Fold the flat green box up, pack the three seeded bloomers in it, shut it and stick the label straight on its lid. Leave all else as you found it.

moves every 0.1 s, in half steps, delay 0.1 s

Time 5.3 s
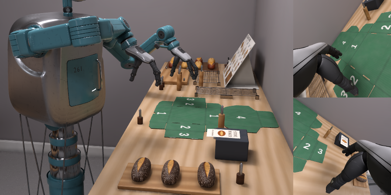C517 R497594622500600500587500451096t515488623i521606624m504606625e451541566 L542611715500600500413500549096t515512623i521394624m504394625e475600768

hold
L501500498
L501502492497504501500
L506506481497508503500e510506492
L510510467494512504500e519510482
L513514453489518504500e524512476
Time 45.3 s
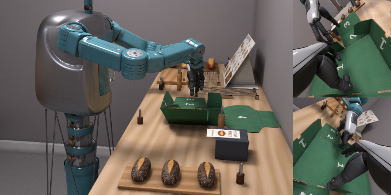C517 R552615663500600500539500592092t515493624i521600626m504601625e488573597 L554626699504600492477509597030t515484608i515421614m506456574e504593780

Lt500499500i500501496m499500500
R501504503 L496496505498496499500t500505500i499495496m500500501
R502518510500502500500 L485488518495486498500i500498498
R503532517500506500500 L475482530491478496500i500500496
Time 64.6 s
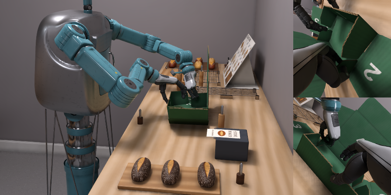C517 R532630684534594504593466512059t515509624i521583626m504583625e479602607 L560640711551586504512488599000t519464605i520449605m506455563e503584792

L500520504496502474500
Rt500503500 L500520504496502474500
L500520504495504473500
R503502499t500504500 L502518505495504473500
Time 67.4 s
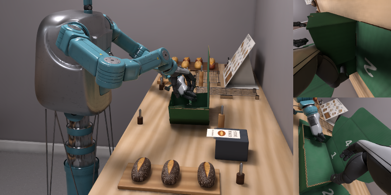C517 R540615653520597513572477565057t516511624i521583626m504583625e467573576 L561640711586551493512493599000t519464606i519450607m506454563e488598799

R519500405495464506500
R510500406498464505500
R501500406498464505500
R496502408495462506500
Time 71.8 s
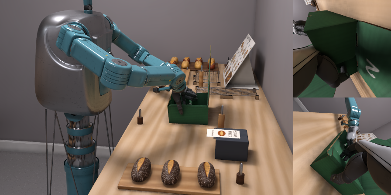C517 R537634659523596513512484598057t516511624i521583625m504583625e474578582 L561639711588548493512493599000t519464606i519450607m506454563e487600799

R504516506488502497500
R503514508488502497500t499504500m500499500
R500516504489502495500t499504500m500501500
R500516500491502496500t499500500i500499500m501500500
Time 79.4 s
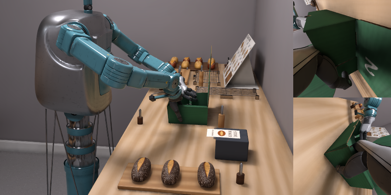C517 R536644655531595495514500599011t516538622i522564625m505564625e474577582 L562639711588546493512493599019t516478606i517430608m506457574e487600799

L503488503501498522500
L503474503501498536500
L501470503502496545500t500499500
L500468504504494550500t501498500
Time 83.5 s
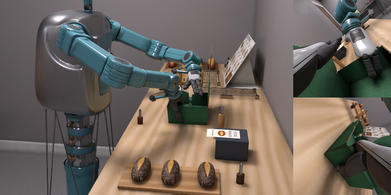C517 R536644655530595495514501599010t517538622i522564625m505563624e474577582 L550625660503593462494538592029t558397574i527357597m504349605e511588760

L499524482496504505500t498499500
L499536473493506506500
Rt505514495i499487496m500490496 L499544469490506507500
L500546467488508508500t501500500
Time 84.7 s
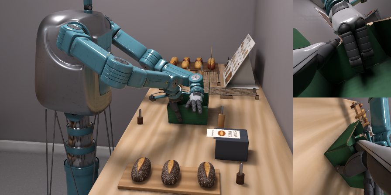C517 R536644655530595495514501599010t517538623i522563625m505562624e474577582 L549645649492587452498548588028t553395574i527357597m504347602e504597737

L500534511t501501501e498506504
Lt502501501e495510502
Lt503502502
hold
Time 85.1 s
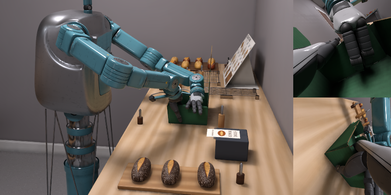C517 R536645654531595495514501599008t516539622i521562624m504561624e474578582 L549645649491588453497547588029t556395573i527357597m504347602e505596738

hold
Rt504512496i499489496m500491496 L499536513t500502503
Rt504509497i499492497m500492496 L500538515
R501504503t503507498i499493498m500493497 L501542518
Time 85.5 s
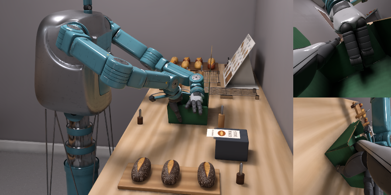C517 R536645654530595495514501599007t516539622i521561624m504561624e474578582 L549645649491588453497547588029t555395573i527357597m504347602e505596738

R501506503t503505499i500495499 L502544521t500502503
R502506501t502504499i500496499m500495498 L500546524
R502506501t502506498 L502546525t500501504
R502506501t501506499m500496499 L501546527t500502504
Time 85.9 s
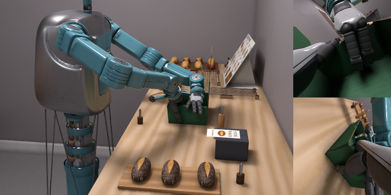C517 R535645654531595495514501599007t517538623i521560624m504560624e474578582 L549645649491588454497546589028t554395573i527357597m504347602e505596738

R502506501t501505499 L502546529
Ri500498500 Lt501503505
Lt502504505
Lt502504505
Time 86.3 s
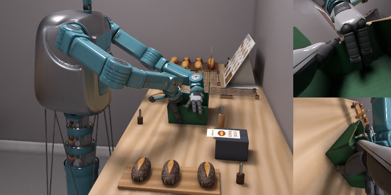C517 R535645654531595495515500599006t517538623i521560624m504559624e474578582 L549645650492589454497546589028t555395573i527357597m504347602e505596739

hold
Ri500498499
Rt501508498i500496499m501495499 L501542522
Rt502517493i500491496m501493497 L500518515t501503505
R501502503t503522490i499487495m501491496 L498488510
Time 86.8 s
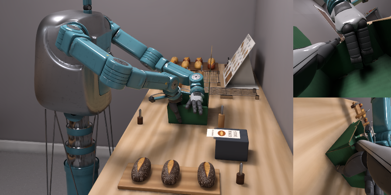C517 R535645654531595495514500599005t517539623i521559624m504559624e474578582 L550645650492589455497545589029t555396574i527357597m504347602e506596740

R501502503 L501452518500498491500t501503504
R501500503m500491496 L500420529505494489500t500502503e527468585
Rt502521491 L495408535509492489500t500499498e533444587
L495416535510492492500t500497496
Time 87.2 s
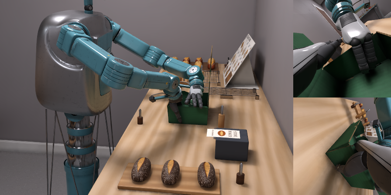C517 R536645655530595495514501599003t517540623i520559624m504558624e474578583 L550634655499591459496541591032t556399579i527357597m504347602e511589755

L496448523507494494500t499497496
hold
hold
hold
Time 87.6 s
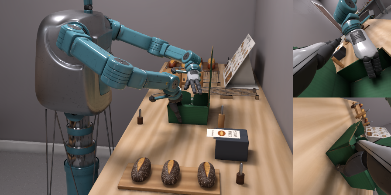C517 R536645655530595495514501599003t517540623i520559624m504558624e474578582 L549624659503593463494537593029t556396575i527357597m504347602e513584761

Lt501500500
L501504498499502502500
Rt501520491i500488496 L500516489497504503500t499500500
L499534478493506506500t497499500
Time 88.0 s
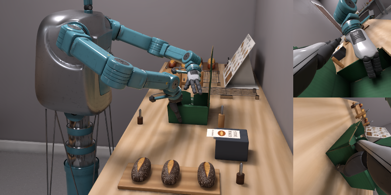C517 R536645655530595495514501599003t517540623i520559624m504558624e474578582 L550625659502593462495538593030t557397575i527357597m504347602e512586759

Rt501519492i500489496 L500550467490510508500
Rt500516494i500491497m501493497 L499560462487512509500t499499500
Rt500511496i500494498m501494498 L497568463489510506500t501500500
L496570470492506503500
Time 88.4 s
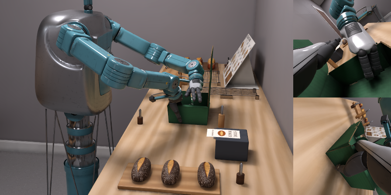C517 R536645655530595495514501599004t517540623i521559624m504558624e474578582 L549636651494589455499545589029t555396575i527357597m504347602e507594745

L499556484t501500500
Rm500494497 L500538496500500500500t502500500e494498471
L502524505e501496487
R501504498 L502528510503500499500t502501500e499500493
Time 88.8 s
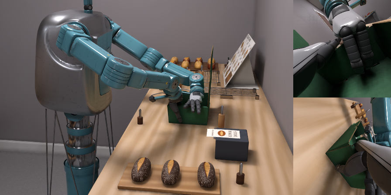C517 R536645655530595495514501599004t517539623i521559624m504558624e474578583 L549644648491588452500548588029t556396574i527357597m504347602e505594737

L501532512t501500500e497506497
R501504498 L500536513e496510500
Rt500514494i500493497m500493497
Rt500516493i500491496 Lt500501501
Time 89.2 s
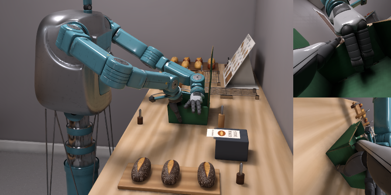C517 R536645655531595495514501599004t516539623i521559624m504558624e474578583 L549645649490588453500547588029t557396573i527357597m504347602e506594736

R501504498t500519492i499490496m500492496 L500532504
L499532506t499501502
Rt500515494i499491497m501492497
Rt500512495i500493498m501493497 L498534510t499501502
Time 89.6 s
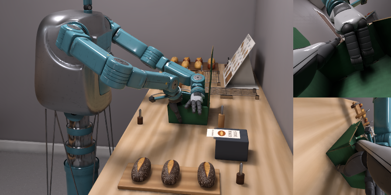C517 R535645655531595495514500599004t516540623i520559624m503559624e474578583 L549645649490588453500547588029t555395573i527357597m504347602e506594736

R503504499t500510496i500494498m501494497 L499538513t499501502
R503506499t500509497i500495499m500494498 L500540515t499501503
Rt500508497i500496499m500495498 L501542518t501502503
R501508498 L502544521
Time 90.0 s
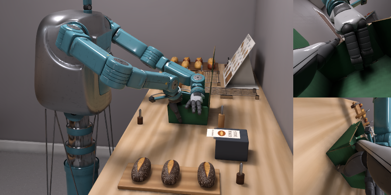C517 R535645655531595495514500599005t515539623i521560625m503559625e474578583 L549645650490588453500547588028t554395574i527357597m504347602e506594736

Ri500496499 L503544521t501502503
Rt500507498i500497499 L503544523
R503508499 L504544526t502503503
Rt500506498m501495498 Lt500502504
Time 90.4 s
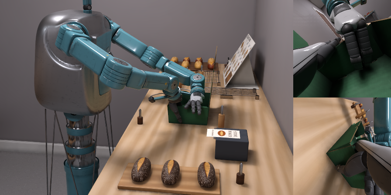C517 R535645655531595495514500599005t515540623i521560625m503559625e474578583 L549646650490588454500546589029t555395573i527357597m504347602e506594737

hold
Lt501503504
hold
hold
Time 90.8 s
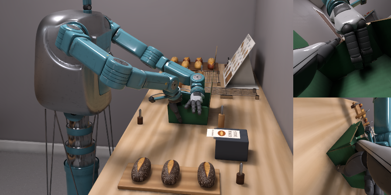C517 R535646655531595495514500599005t515540623i521560625m504559625e474578583 L549646651490588454500546589029t555395574i527357597m504347602e506594737

Lt501503504
hold
R501510498497502501500t500505498 L501544522t500502504
R503510499495502502500i500497499
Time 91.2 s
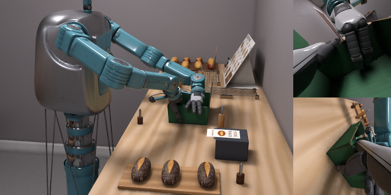C517 R535646655531595495515500599005t515540623i521560625m504559625e474578583 L549646651490589455499546589029t555396574i527357597m504347602e506594737

R503510499492500503500 L502546525t501503504
R503512497492500503500
hold
hold
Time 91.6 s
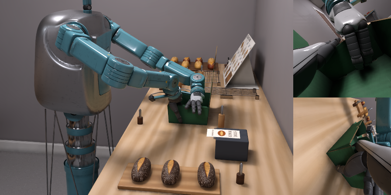C517 R535645655531595491515504599005t515539623i521560624m504559625e475578584 L549646651490589455499546589029t554396574i527357597m504347602e506594737

hold
Rt501512496i500493498m500493497
Rt503521491i500487495m501490495
Rt503522490
Ri500487495
Rm500490495 L502546525
hold
R501512498
hold
Rt502518493i499489497m501491496
Rt501512496i499493498m501493497
Rt500508497i500496499m500494497
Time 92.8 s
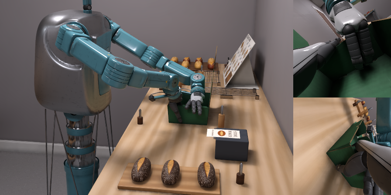C517 R535645655531595491515504599004t516540623i521559624m504559624e475578584 L549646651490589455499545589029t555396574i527357597m504347602e506594737

R502508496499500502500t500505498i500498499m500495498
R502502496501502503500t500503499i501500500m500496499 Lt501503503
R499496497504504502500t500502499m500497499
R499488497504504500500t500501500i500499500 Lt501502503
R501486498505504498500i499499500 Lt503503503
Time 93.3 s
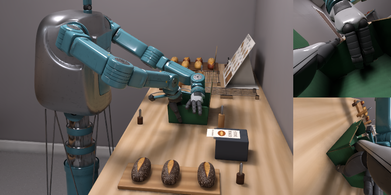C517 R535645655530595493517503599006t515540623i522561625m503561625e474578583 L550646651490589455499545589029t554396574i527357597m504347602e506594737

R503488499t501500500 Lt503503503
R504494500503502499500t500499500m501496498 Lt501502503
R504496500 Lt502503503
Rm501497499
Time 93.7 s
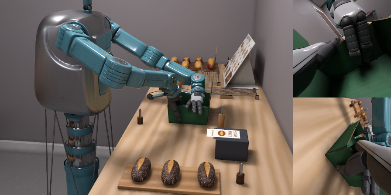C517 R534643655530595494518500598008t515539623i521562625m504561626e473577582 L550646651490589455499545589029t555395573i527357597m504347602e506594737

hold
Rt500502500i500497499m500496499 Lt503503504
Rt501508498i500493498m500494498 Lt501502504
Rt502514495i500489496m500492497 Lt499502504
R505502498t502514494m500492496
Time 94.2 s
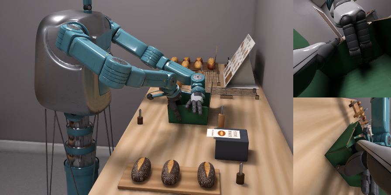C517 R534643655531595494518500598005t516540623i521561625m504561626e473577582 L549646651490589455499545589028t555395573i527357597m504347602e506594737

R505506498i499489496m500491496 Lt497502504
R505508498 Lt500502504
R505512498t501513495 Lt500502504
R505514498 L501546522t499502504
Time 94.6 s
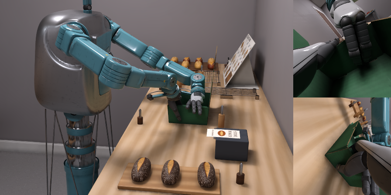C517 R534643655531595495518500598004t515541622i521560625m503560625e473578582 L549646651490589455499545589028t552395573i527357597m504347602e506594737

R505516498m501492497
hold
Lt499502504
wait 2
R505512498 L501532516
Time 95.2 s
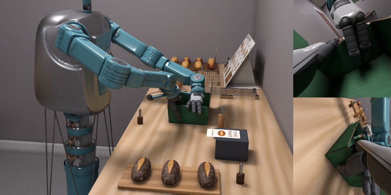C517 R534644655531595495518499598004t515540623i521559624m504560625e473578582 L549646651490589454499546589027t550394573i527357597m504347602e506594737

R505510498 L500516511
R505506498t502512495i500491497 L500502504e503504521
R503504497 L500490500
L500490500
